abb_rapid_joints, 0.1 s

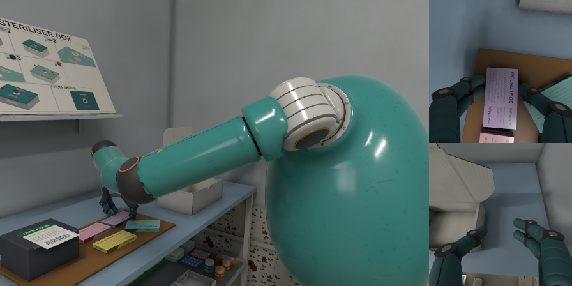R joints 27 34 10 118 -142 96 -83, 513 -334 162, 64 11 -76, 17 -99 0, 44, tips 0 -31 145, 12 30 147, -12 30 147. L joints 60 35 -37 64 -110 78 -143, 591 155 27, 12 -36 -93, -98 -19 -6, 60, tips 0 42 145, 12 -36 146, -12 -35 146. Torso joints 483. Base. Camera -129 742 398, 54 -83 -14, -84 -55 5
T_ROB_R: MoveAbsJ [27.3,34.4,10.5,117.8,-142.2,96.2,-83.1], vmax, fine, tool0;
T_ROB_R: g_MoveTo 43.7;
T_ROB_R: Set_thumb [0.0,-31.1,145.4];
T_ROB_R: Set_index [11.5,29.7,146.6];
T_ROB_R: Set_middle [-11.5,29.7,146.6];
T_ROB_L: MoveAbsJ [59.6,34.5,-37.2,63.8,-109.9,78.1,-142.9], vmax, fine, tool0;
T_ROB_L: g_MoveTo 60.3;
T_ROB_L: Set_thumb [0.0,41.9,145.3];
T_ROB_L: Set_index [11.5,-36.1,146.5];
T_ROB_L: Set_middle [-11.5,-35.0,146.3];
Set_torso [483.1];
Set_base [0.0,0.0,0.0];

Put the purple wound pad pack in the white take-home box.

T_ROB_R: MoveAbsJ [27.5,34.5,10.5,117.8,-142.2,96.2,-83.1], vmax, fine, tool0;
T_ROB_R: g_MoveTo 44.3;
T_ROB_R: Set_thumb [0.0,-31.5,145.7];
T_ROB_R: Set_index [11.5,30.0,146.7];
T_ROB_R: Set_middle [-11.5,30.0,146.7];
T_ROB_L: MoveAbsJ [59.4,34.6,-37.3,64.2,-110.4,77.4,-142.7], vmax, fine, tool0;
T_ROB_L: g_MoveTo 35.5;
T_ROB_L: Set_thumb [0.0,25.9,143.3];
T_ROB_L: Set_index [11.5,-28.1,145.5];
T_ROB_L: Set_middle [-11.5,-28.0,145.3];
Set_base [-0.1,0.0,0.0];
